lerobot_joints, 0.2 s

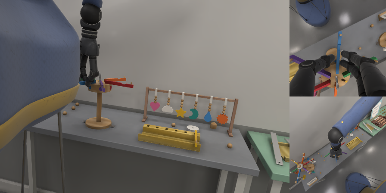R joints 103 21 -109 123 -67 -2 129, 591 40 217, 6 11 -99, 48 87 12, 16, tips 0 -20 176, 15 19 179, -15 18 178. Torso joints 775. Base. Camera -210 -390 404, 94 20 -26, 23 -97 9
{"j1.pos": 102.6, "j2.pos": 20.8, "j3.pos": -108.6, "j4.pos": 122.6, "j5.pos": -66.6, "j6.pos": -2.1, "j7.pos": 129.0, "grip.pos": 11, "thumb_x.pos": 0.0, "thumb_y.pos": -20.1, "thumb_z.pos": 176.2, "index_x.pos": 15.2, "index_y.pos": 19.0, "index_z.pos": 178.6, "middle_x.pos": -15.2, "middle_y.pos": 18.1, "middle_z.pos": 178.0, "t1.pos": 774.8, "forward.pos": 0.0, "left.pos": 0.0, "turn_left.pos": 0.0}

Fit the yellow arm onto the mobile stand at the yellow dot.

{"j1.pos": 103.7, "j2.pos": 21.6, "j3.pos": -108.3, "j4.pos": 123.4, "j5.pos": -66.6, "j6.pos": -1.1, "j7.pos": 129.1, "grip.pos": 11, "thumb_x.pos": 0.0, "thumb_y.pos": -20.5, "thumb_z.pos": 176.2, "index_x.pos": 15.2, "index_y.pos": 19.6, "index_z.pos": 178.6, "middle_x.pos": -15.2, "middle_y.pos": 18.2, "middle_z.pos": 178.0, "t1.pos": 775.1, "forward.pos": 0.0, "left.pos": 0.1, "turn_left.pos": 0.0}
